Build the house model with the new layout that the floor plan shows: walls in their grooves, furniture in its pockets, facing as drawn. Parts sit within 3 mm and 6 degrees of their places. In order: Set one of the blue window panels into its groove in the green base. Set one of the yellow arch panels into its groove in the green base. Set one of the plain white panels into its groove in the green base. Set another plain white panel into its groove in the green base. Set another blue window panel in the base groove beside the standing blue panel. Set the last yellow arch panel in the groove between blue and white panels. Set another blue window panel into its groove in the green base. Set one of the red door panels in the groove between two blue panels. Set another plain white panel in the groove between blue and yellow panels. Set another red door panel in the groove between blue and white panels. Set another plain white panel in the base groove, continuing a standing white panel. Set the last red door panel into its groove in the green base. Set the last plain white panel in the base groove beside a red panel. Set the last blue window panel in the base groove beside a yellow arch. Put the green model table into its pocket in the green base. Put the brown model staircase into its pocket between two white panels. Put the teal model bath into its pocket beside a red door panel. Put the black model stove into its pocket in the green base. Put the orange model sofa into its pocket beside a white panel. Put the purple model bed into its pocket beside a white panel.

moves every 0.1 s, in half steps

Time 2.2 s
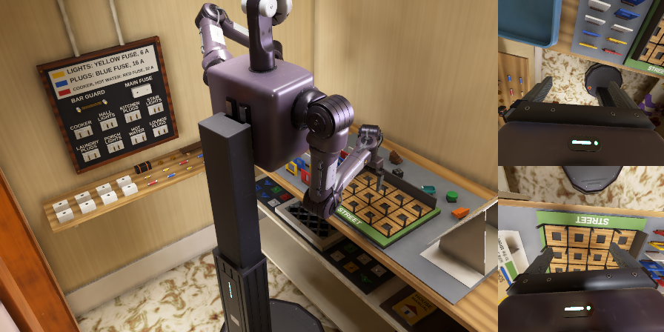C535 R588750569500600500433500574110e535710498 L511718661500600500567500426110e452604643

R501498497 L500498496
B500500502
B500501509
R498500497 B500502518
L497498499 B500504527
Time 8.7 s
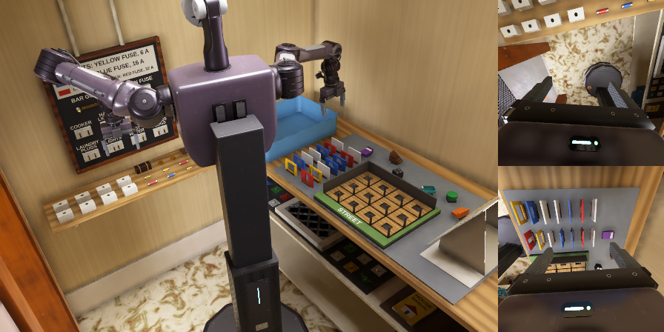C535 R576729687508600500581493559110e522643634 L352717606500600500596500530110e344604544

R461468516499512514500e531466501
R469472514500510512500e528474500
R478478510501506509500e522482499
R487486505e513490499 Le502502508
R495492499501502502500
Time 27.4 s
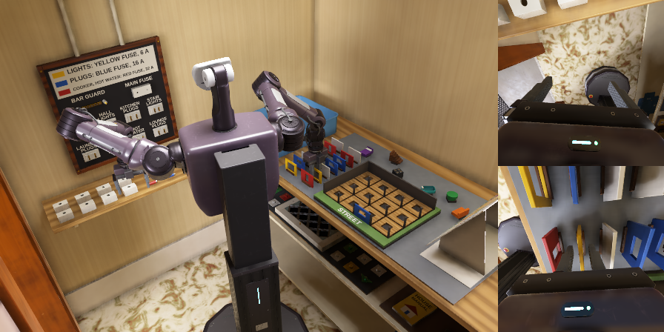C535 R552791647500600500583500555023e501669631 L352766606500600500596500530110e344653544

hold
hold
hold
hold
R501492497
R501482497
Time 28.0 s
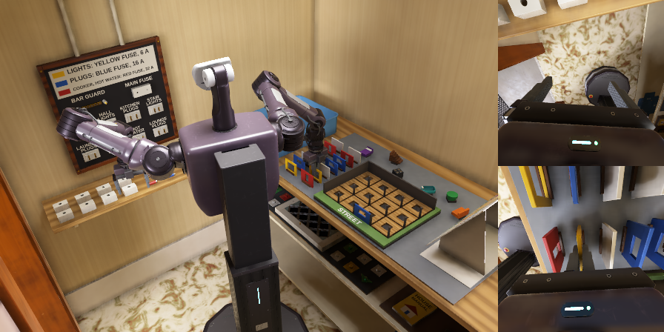C535 R552790647500600500583500555005e501668631 L352766606500600500596500530110e344653544

R507460492500504500500
R515438482500508500500
R529424467500514500500
R540420454500522500500e516444484
R550432446498528501500
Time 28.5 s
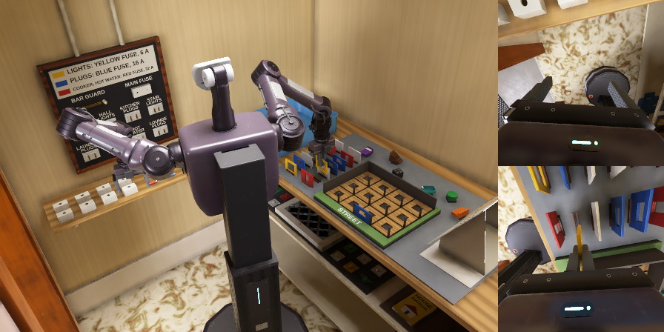C535 R559772639500600501590499543005e501656627 L352766606500600500596500530110e344653544

R556448440498530501500
R557470439500530500500
R557488439500530500500
R557498439500530500500
R557500439500530500500
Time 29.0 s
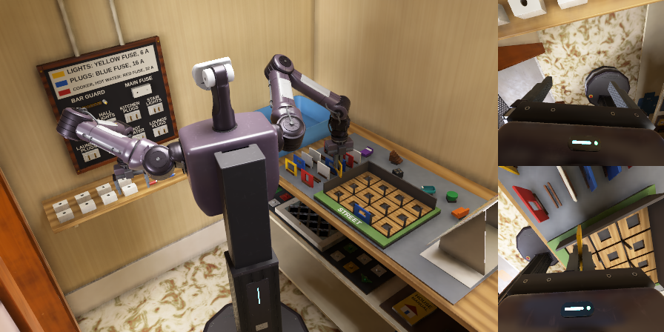C535 R575766622500600500599500515005e514652627 L352766606500600500596500530110e344653544

R557500439500530500500
R555500438500530500500e562500496
R555498438499528498500
R556498437499528498500
R556500440500530500500
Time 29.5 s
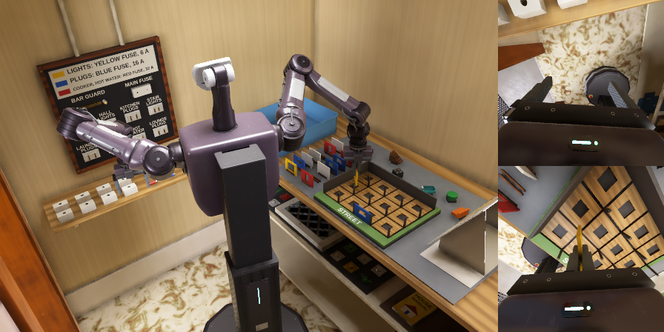C535 R590766605500600500599500486005e532653626 L352766606500600500596500530110e344653544

R556500440500530500500
R555498438500530500500
R555498438500530500500
R555498438502530499500
R555498438501530497500
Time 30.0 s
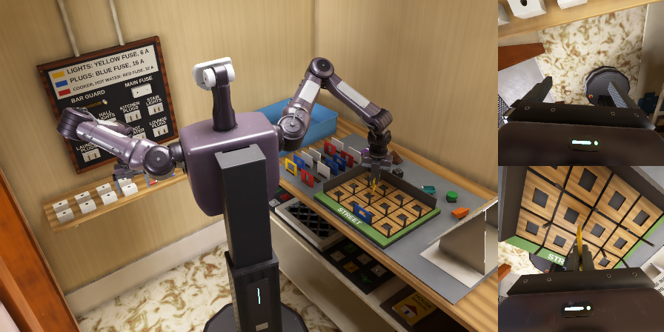C535 R606766589500600500591500458005e551656621 L353766606500600500596500530110e344653544

R555500438499530498500
R555500438498530501500
R554498441497530502500
R556496440497530502500
R555496438497528502500
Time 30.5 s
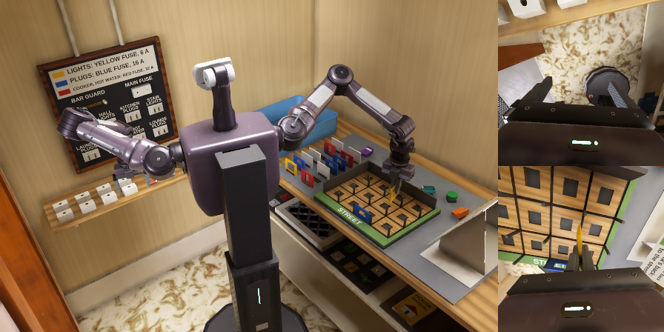C535 R621766572498600498575500434005e567660610 L353766606500600500596500530110e344653545

R553498439496528505500
R552498442496528505500
R550498446498528504500
R536498458498522504500
R522498471497514502500
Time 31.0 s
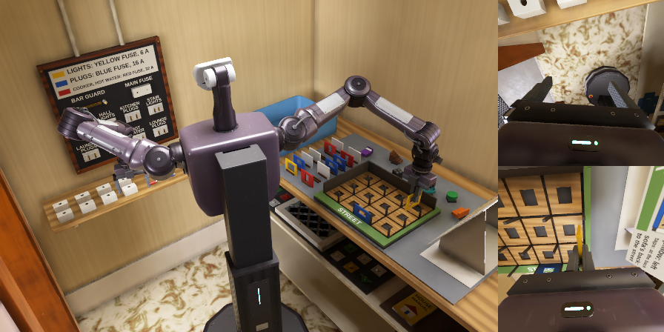C535 R634766559493600495557500418005e580666597 L353766605500600500596500530110e344653545

R513502486497506502500
R503506494
R501510497
R499512498
R499510498
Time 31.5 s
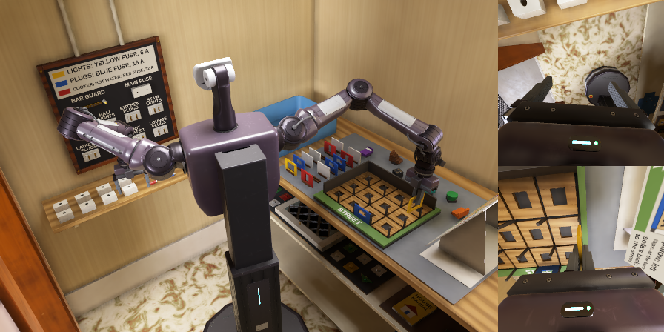C535 R635769558492599494555500417005e582668595 L353766606500600500596500530110e344653545

hold
R499500498
hold
hold
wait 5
R499508498
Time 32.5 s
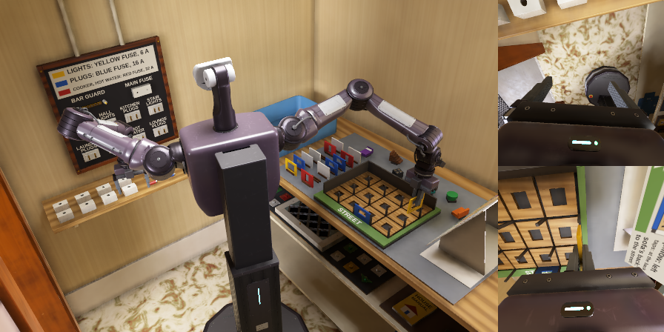C535 R635769558492599494555500417005e582669595 L353766606500600500596500530110e344653545

R499516498501502502500
R500512500
R503508501501500497500
R498526497506500490500
R494546494510500485500
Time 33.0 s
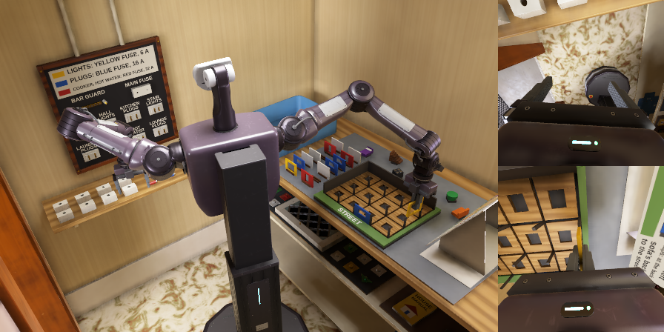C535 R635776558496600497555500416005e583670594 L353766606500600500596500530110e344653545

R495560491507500489500
R498562492503500494500
R500538496
R499510498
R497500499
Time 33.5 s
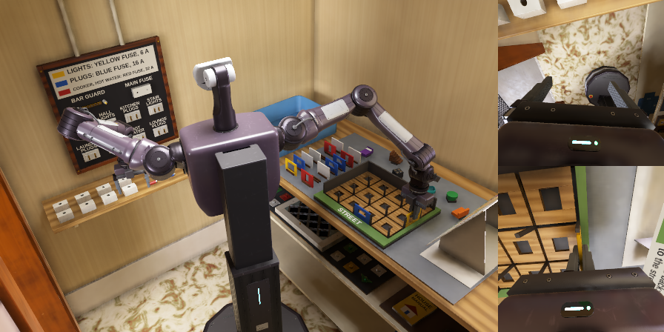C535 R635786557500600500555500416005e585673592 L353766606500600500596500530110e344653545

R497500502
R496498505
R494498506
hold
R497502502
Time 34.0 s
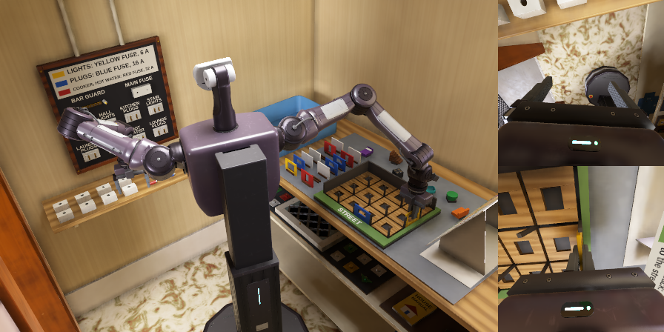C535 R634786558501600499555499416005e584672592 L353766606500600500596500530110e344653545

R499508498
R501512495
R501508495
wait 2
R498500497500500500524
hold
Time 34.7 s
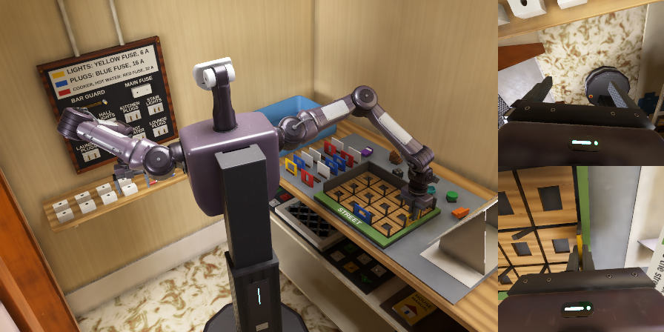C535 R635788558500600500555500416005e585674591 L353766606500600500596500530110e344653545

hold
hold
hold
hold
R499496498
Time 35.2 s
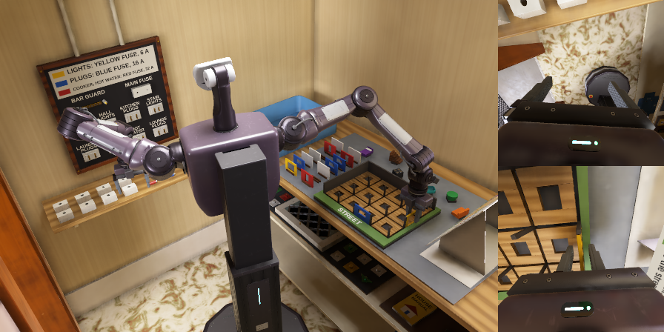C535 R635788558500600500555500416029e585674591 L353766606500600500596500530110e344653545

R499490498
R499480498
R500458500
R496438505500498500500
R486440520501492502500
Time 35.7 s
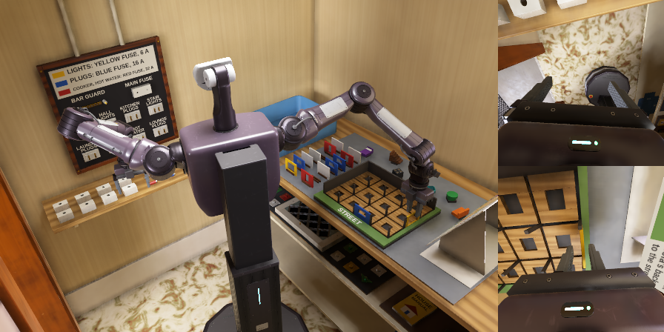C535 R634780558500600499555499417029e583670594 L353766606500600500596500530110e344653545

R476456535501486502500
R466476552500480500500
R457492566500476500500
R454498573500474500500e457466541
R452500574500474500500
